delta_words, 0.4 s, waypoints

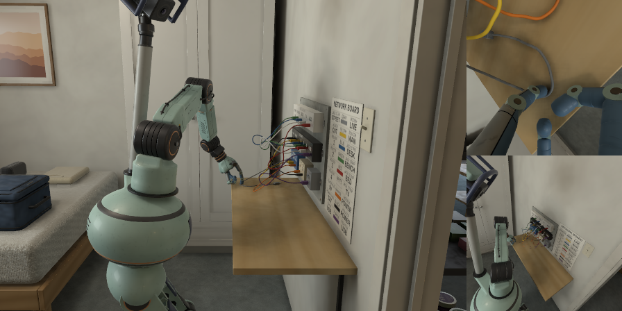R 38 532 1683, 59 81 3, -81 59 -1, 12, tips 0 -4 149, 16 10 108, -17 10 108. Base. Camera 1344, 0 23 97, 100 -1 0

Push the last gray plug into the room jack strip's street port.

R left 12 down 3 near 53 tipaway 0 open 3t500512494i500500500m500500501 B500500500
